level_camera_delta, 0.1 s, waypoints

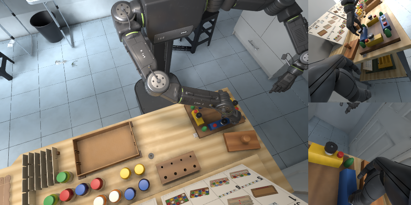R 382 804 299, 0 100 0, 98 0 -22, 27, tips 10 10 105, 13 60 105, 6 37 62, -8 34 56, -18 33 50. L 639 769 458, 0 100 0, 65 0 76, 26, tips 13 -12 105, 13 -65 105, 5 -37 62, -8 -33 55, -18 -33 50. Base. Camera 845, -1 90 44, 100 1 0

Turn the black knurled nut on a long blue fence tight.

R474501503500500500488t505511499i500499500m500500500l499500500 L501501500500500500501t500501500m500500500r500500500l500500500 B500500500
